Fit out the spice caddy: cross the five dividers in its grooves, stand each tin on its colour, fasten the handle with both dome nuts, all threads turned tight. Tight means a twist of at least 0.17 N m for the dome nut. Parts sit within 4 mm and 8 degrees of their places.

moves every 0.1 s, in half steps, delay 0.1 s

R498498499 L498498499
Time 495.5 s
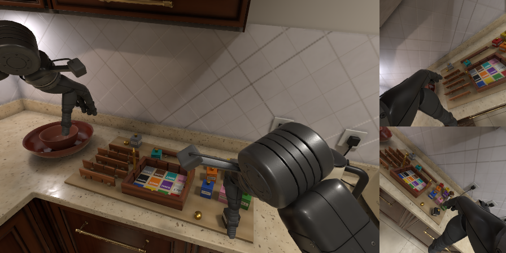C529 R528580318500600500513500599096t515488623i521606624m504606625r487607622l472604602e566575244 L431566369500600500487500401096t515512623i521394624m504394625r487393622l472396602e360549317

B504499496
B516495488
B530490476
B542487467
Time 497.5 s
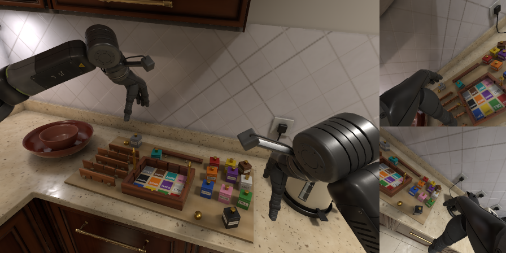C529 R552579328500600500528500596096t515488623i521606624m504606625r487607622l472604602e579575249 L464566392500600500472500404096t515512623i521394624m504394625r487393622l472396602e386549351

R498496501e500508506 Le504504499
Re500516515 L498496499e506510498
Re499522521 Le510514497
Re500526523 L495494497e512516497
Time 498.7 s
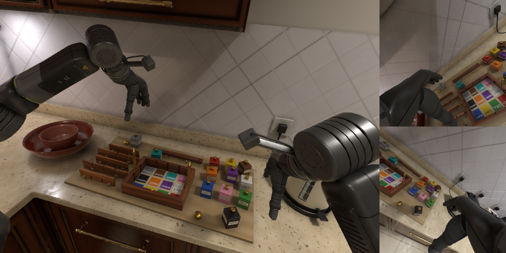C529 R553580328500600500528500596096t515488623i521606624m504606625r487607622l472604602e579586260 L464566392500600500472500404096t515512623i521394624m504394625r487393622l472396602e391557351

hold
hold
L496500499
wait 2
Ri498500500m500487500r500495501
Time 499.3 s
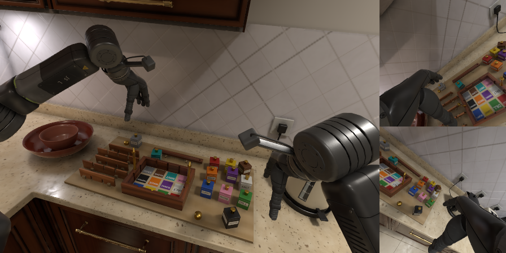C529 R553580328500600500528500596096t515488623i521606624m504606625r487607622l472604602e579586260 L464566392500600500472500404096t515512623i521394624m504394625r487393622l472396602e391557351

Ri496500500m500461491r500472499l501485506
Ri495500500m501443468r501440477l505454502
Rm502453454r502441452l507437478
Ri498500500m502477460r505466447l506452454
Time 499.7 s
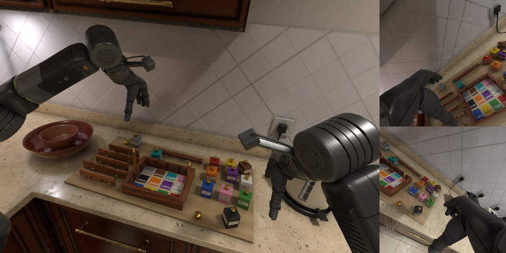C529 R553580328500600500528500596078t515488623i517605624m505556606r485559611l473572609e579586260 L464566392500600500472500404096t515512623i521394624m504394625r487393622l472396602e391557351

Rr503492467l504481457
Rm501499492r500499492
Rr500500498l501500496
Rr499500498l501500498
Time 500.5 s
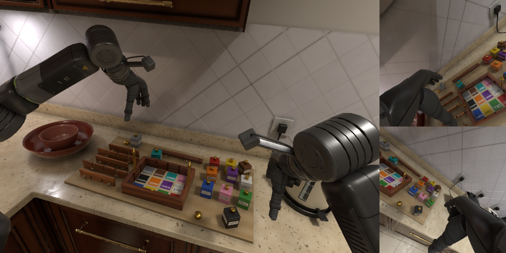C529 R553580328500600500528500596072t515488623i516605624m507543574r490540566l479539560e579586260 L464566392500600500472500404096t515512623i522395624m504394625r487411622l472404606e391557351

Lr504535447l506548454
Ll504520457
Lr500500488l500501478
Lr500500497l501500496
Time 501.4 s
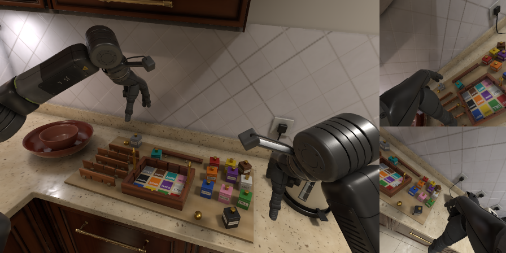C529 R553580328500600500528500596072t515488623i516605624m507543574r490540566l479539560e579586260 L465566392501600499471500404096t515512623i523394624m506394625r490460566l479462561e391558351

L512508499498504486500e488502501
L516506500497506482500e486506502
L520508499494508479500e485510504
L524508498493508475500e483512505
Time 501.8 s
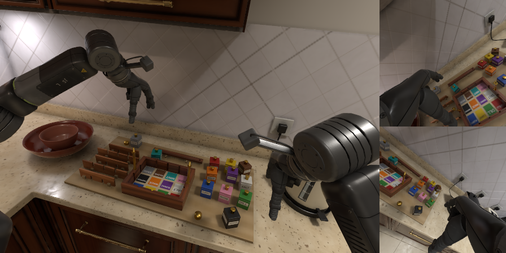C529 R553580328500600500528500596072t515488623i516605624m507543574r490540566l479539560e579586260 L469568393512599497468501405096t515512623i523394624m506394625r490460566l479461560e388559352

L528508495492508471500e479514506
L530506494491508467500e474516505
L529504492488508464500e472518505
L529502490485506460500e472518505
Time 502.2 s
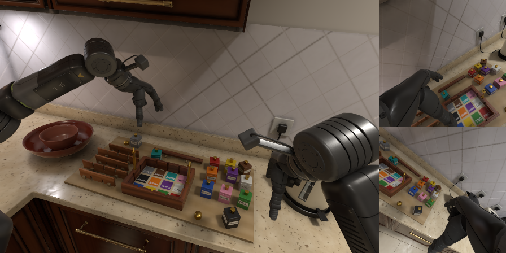C529 R553580328500600500528500596072t515488623i516605624m507543574r490540566l479539560e579586260 L477570391534593489462503407096t515512623i523394624m506394625r490460566l479461560e383562353

L529498486482506455500e468520504
L527492485481506451500e464522503
L525488485479506450500e466522503
L521480484474504447500e463524501
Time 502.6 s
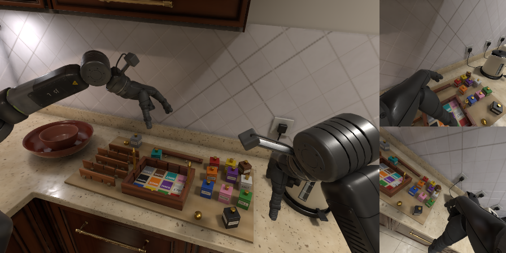C529 R553580328500600500528500596072t515488623i516605624m507543574r490540566l479539560e579586260 L484569389558578478460504408096t515512623i523394624m506394625r490460566l479461560e376566353

L515472486471502444500e463528501
R497498497 L509468485466500441500e461530500
L503458487463500437500e465526499
L499448488460500436500e468524498
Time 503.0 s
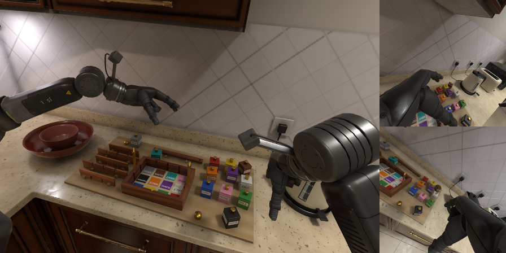C529 R553580328500600500528500596072t515488623i516605624m507543574r490540566l479539560e579586260 L488562385582544464460500408096t515512623i523394624m506394625r490460566l479461560e369571353

L495438489456500433500e473526499
L494426491451500430500e486522502
L492420494446500427500e495522503
L490416501441500425500
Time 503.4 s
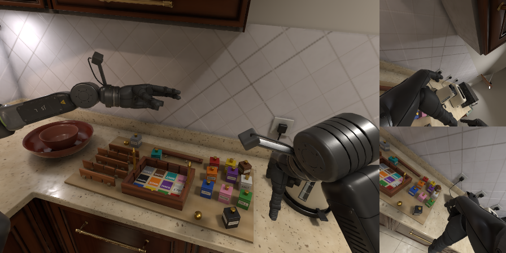C529 R552580328500600500528500596072t515488623i516605624m507543574r490540566l479539560e579586260 L488547383590489459458490410096t515512623i523394624m506394625r490460566l479461560e366575353

L487414507435500426500e515516509
L485418514430500431500e523510510
L477432525424498437500e525506510
L469448533418498441500e520502507
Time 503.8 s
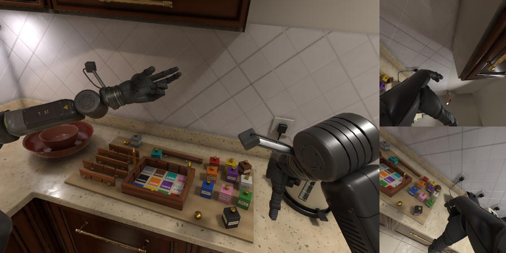C529 R553580328500600500528500596072t515488623i516605624m507543574r490540566l479539560e579586260 L485528387570432478449473418096t515512623i523394624m506394625r490460566l479461560e369578355

L457460540415498444500e514498505
L445474543412498447500
L431490545410500447500
L418498542407500446500
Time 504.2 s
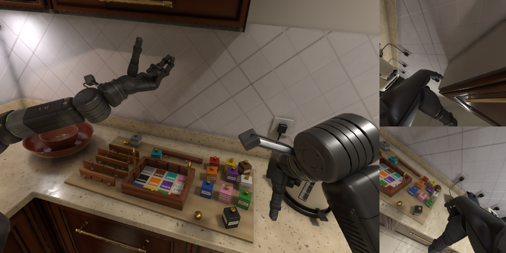C529 R553580328500600500528500596072t515488623i516605624m507543574r490540566l479539560e579586260 L475521397539412528435452441096t515512623i523394624m506394625r490460566l479461560e370577355

L408514535407500446500e470486487
L403528523407498444500e458482482
L399544516406496442500e455482479
L401558507406494440500e453488477
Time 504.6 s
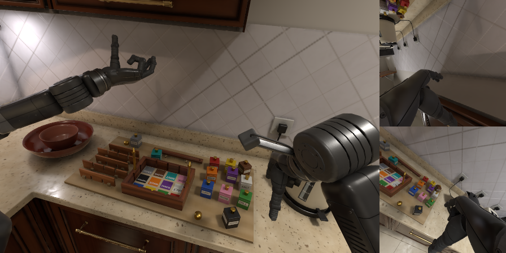C529 R553580328500600500528500596072t515488623i516605624m507543574r490540566l479539560e579586260 L456526406508439579416453473096t515512623i523394624m506394625r490460566l479461560e362574351

L405576502406490440500e450494476
L409586493406486442500e448500474
L418596486409482443500e452504475
L426596478412478447500e452508475
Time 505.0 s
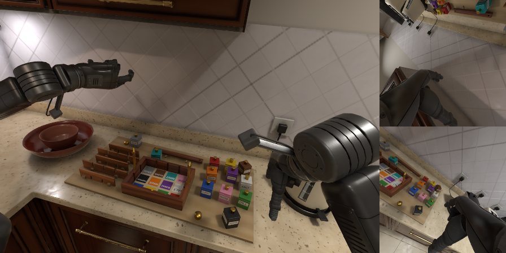C529 R553580328500600500528500596072t515488623i516605624m507543574r490540566l479539560e579586260 L435548406487509599402484489096t515512623i523394624m506394625r490460566l479461560e351574346

L437594473417476451500e457510476
L444590469422474454500e463512479
L450584468425470460500e468514481
L455572464431470464500e470510481
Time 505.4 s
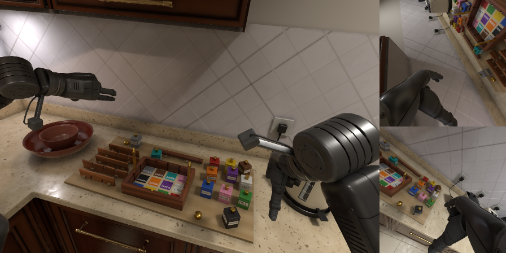C529 R552580328500600500528500596072t515488623i516605624m507543574r490540566l479539560e579586260 L424566400483559579403504476096t515512623i523394624m506394625r490460566l479461560e343577342

L461564463438470467500e473514482
L465556462442470470500e475516484
L470550464446472475500e475512482
L473538468453474477500
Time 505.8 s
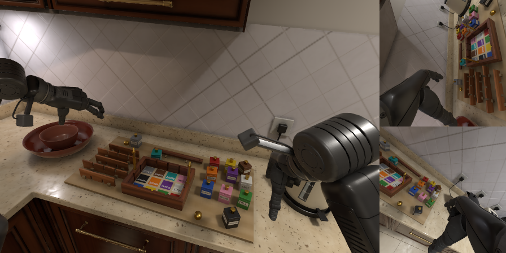C529 R552580328500600500528500596072t515488623i516605624m507543574r490540566l479539560e579586260 L417581391487589543412510453096t515512623i523394624m506394625r490460566l479461560e338579338

L477532469458476480500
L480526470463478485500
L483520474468482488500
L486516479475484490500
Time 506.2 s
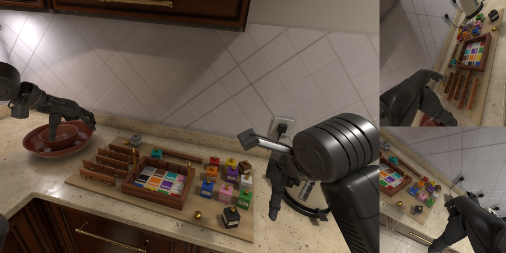C529 R552580328500600500528500596072t515488623i516605624m507543574r490540566l479539560e579586260 L413588384495599515422505437096t515512623i523394624m506394625r490460566l479461560e334581335

L490512484479488491500
L495508487484492494500
L496502493491494496500
L497500497
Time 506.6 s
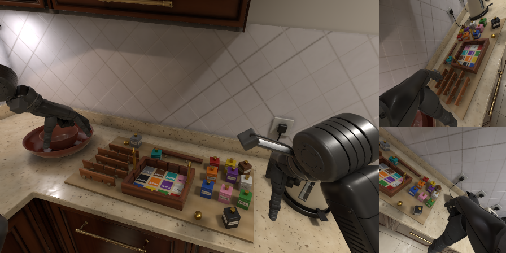C529 R552580328500600500528500596072t515488623i516605624m507543574r490540566l479539560e579586260 L411590381500600501428501431096t515512623i523394624m506394625r490460566l479461560e333582334

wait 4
L499498498
hold
hold
R493504506500494500500t500501500i500499500 L503508505500496500500t500499500i500503501m500501500
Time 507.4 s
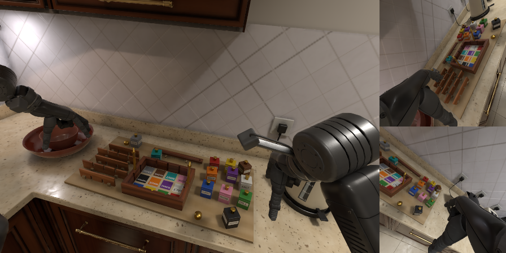C529 R552580328500600500528500596072t515488623i516605624m507543574r490540566l479539560e579586260 L411590380500600500428500430096t515512623i523394624m506394625r490460566l479461560e333582334

R489508513500486500500t500506502i500494502e501498498 L509518510500492500500t500494501i500510501m500507500
R484512519500482500500t500511501i500489501e501498496 L512526515498488501500t500488501i500515501m500512500
R486512518500482500500t500515501i500485501e501498498 L512526515500488500500t500486501i501512500m500512500
R484512519500480500500i500488500e500502500 L514526515500488500500t500488500i501511500m500512500
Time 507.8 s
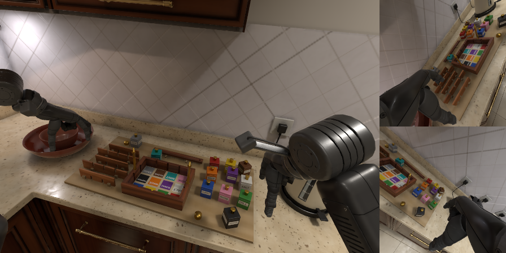C529 R550582331500600500517501599055t515499625i516593626m507543574r490540566l479539560e579586260 L413595383500600500433500425079t515501624i523409626m506405625r490460566l479461560e334583335

R484512519500480500500t500510500i500490500e500506506 L512524513500490500500t500488500i500511500m500512500
R482512519500480500500t500512500i500488500 L512524513500488500500t500487500i500512500m500512500
R483514521501480502500t500513500i500488500 L512528513500488500500t500487500i500511500m500512500
R485512521502482501500t500511500i500489500 L512526515500488500500t500489500i500512500m500512500
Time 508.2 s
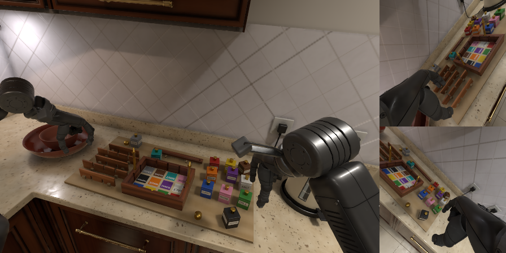C529 R547585335500600499503501600033t515513625i516579626m507543574r490540566l479539560e579587262 L416601386500600499440500420050t515486624i524422626m506419625r490460566l479461560e336584337

R484514519502482499500t500509500i500489500 L512524515500488500500t500490500i500512500m500512500
R484512519500480500500t500508500i500495500 L512524513500488500500t500491500i500506500m500512500e508502508
R484512519500480500500t500500499 L512526513502488499500t500491500i500506500m500505500e508500506
R484512519500480500500t501509498i501488497m500500499r500500499l500500499 L512524513502488499500t500497500m500505500
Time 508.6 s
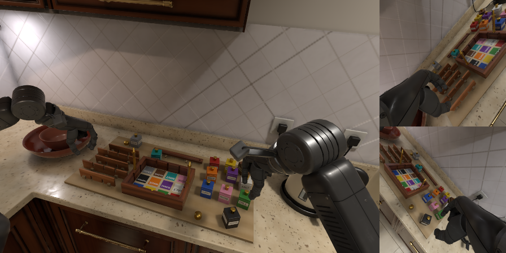C529 R544588339500600500489500599020t515522625i516571626m507543574r490540566l479539560e578589264 L418606390500600500447500415027t515475624i524433626m506433625r490460566l479461560e338585339

R484512517500482500500t500501500i499498500m499500500r500501500 L512526513500490500500t500496500
R486512516500482500500t500505499i500495499 L512526513500490500500t500495499i499504499m500504499l500500499
R487508514502486499500t501515496i502487496m500500498r500501498l500500498 L512526515500488500500t500498500i500500499m500501500
R493504506502492501500t500501500i499500500m500500501r500499500l501500500 L512524513500488500500i500499500
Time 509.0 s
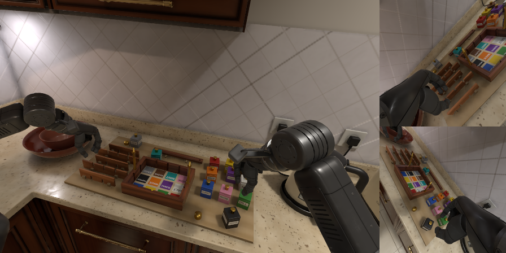C529 R541590343500600500477500597009t516529623i516562624m506543573r490541566l478539559e578590267 L421612393500600499453499412018t515470624i523438625m506436625r490460566l479461559e340586341

R496500501501496502500t500497501i499507501r500499500 L512524513500488500500
Ri498511503r500500501 L512524513502488499500l500500501
Rt499496501l500500501 L512526513502488499500
L512526513500488500500
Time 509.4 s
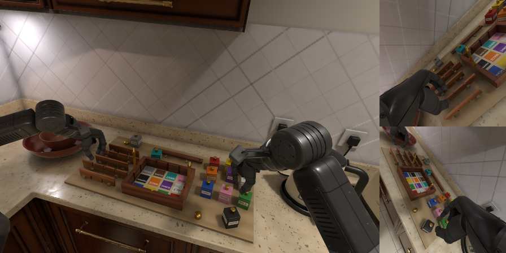C529 R540591343499600500476500597014t515526624i515568625m506543575r490540566l479539559e578590267 L424617396500600500461500408020t515471624i524435625m506436625r490460566l478461560e343588343

L512524513500488500500
L511524512500490500500
L509528510500490500500
L506530507500492500500
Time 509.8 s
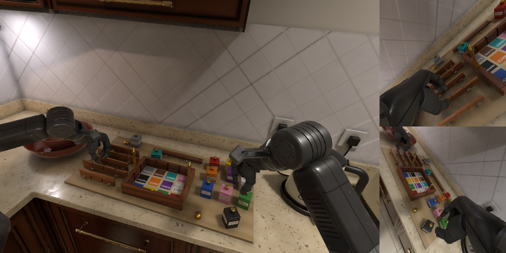C529 R540591344499600500476500597015t515525624i515568626m506543575r490540566l479539560e578590267 L426623399500600499468499405020t515471624i524435625m506436625r490460566l478461560e346590346

L503530505500494500500
L502528501
L500526500e500504500
L499520498
